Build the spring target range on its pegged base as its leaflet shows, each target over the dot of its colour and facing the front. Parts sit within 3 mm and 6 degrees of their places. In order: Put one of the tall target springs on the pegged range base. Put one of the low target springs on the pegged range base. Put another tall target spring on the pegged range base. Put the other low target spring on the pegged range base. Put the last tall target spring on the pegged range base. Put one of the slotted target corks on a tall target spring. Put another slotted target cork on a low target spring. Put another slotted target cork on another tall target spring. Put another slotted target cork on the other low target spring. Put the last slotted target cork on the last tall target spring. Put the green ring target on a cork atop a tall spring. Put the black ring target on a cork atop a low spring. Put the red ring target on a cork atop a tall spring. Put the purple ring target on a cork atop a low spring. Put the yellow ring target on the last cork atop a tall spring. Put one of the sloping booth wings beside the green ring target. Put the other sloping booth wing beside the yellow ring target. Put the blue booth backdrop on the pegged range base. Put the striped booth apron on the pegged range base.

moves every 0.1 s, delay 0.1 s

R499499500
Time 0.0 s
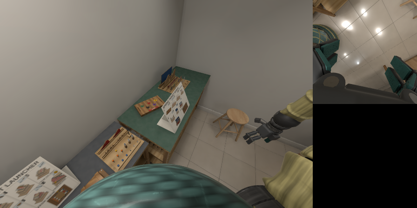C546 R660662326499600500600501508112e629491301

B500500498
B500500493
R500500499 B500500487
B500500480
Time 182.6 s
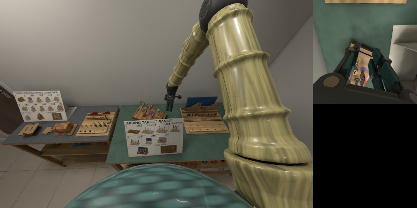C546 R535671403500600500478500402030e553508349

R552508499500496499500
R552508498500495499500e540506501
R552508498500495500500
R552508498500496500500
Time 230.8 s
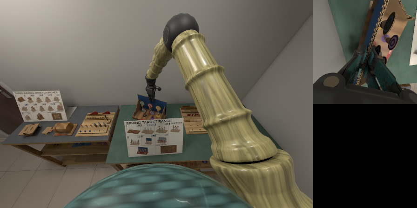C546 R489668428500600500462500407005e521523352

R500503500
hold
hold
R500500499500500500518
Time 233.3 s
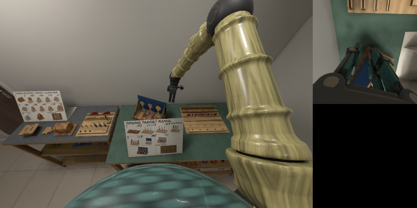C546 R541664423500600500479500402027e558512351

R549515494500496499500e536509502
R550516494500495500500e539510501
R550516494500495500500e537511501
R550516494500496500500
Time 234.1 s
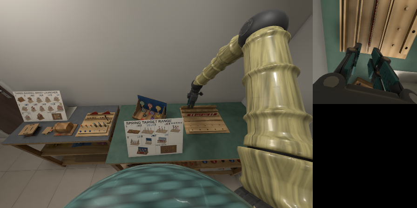C546 R585679418500600500492500400027e590522351

R550516494500496500500e540517494
R549517494500495500500e536518494
R546519495500495499500e533519494
R539524495500495499500e527523497
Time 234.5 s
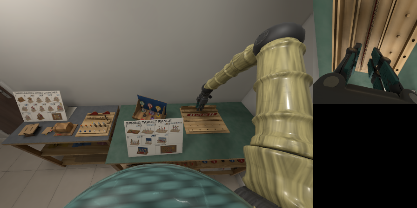C546 R606687416500600499499499400027e607530348

R531527497501496500500e521525499
R518524498501498500500e512522502
R507517499e504514503
R501508499e500507503
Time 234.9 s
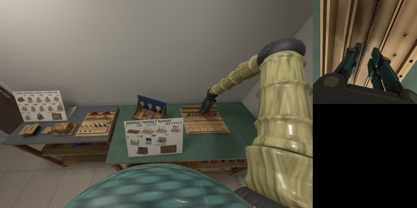C546 R615697415499600500503500400027e613539348

Re500502501
hold
hold
R499505500
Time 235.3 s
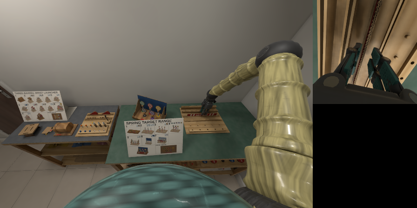C546 R616698415500600500503500400027e613540348

R499510501
R499513501
R498513501500499500500
R498510500
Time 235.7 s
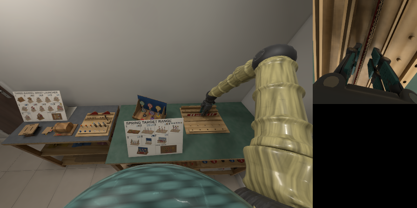C546 R616703415500600500503500400027e613545350

R499506500
hold
hold
R499499500500500500473
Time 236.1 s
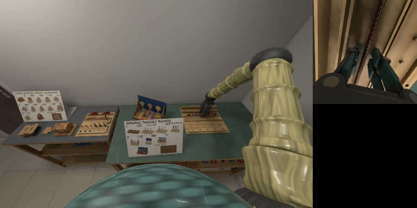C546 R616705416500600500504500400027e613546350

hold
hold
hold
hold
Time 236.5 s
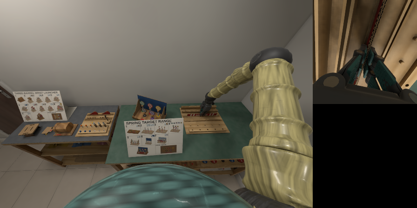C546 R615705416500600500504500400005e612546351

hold
R500491499
R500481496500501500500
R499469488500503499500
R498461478499505499500e500459485
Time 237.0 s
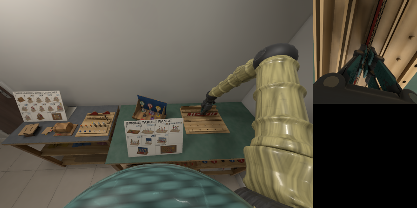C546 R615698413500600500502500400005e612538348

R497456474499505500500e503455480
R497455472499505500500e499454479
R496455472499505500500
R493455473499505500500
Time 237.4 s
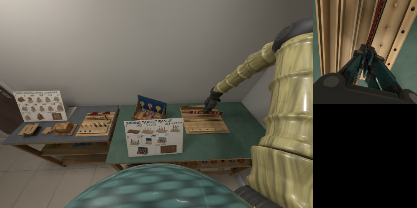C546 R614678402500600501495501400005e612517339

R489455473499505500500
R483457474499505500500
R473464479499505500500e480464483
R462474485499505500500e473472492
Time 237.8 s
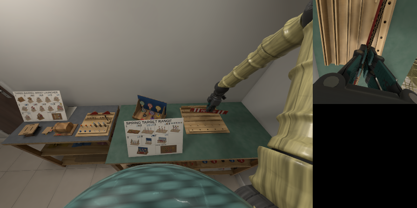C546 R607660391500600501487501401005e605499330

R453488494499504500500e466483503
R448498501499503500500e462493511
R447502503499503500500e461498513
R447502503500503500500
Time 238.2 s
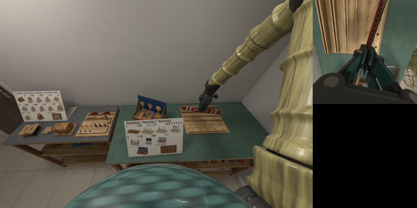C546 R586658390501600500482500402005e589494333

R447502503500503501500
R447502503500503501500
R447502504500503500500e462501508
R447502504500502500500
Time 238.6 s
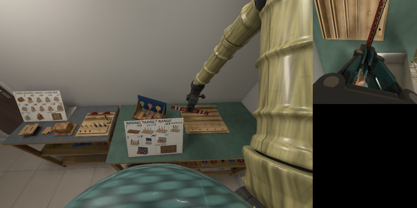C546 R562659391501600500477500403005e570494337

R447502503500502501500
R447502503500503501500
R447502503500503500500
R447503503500503500500e463504503
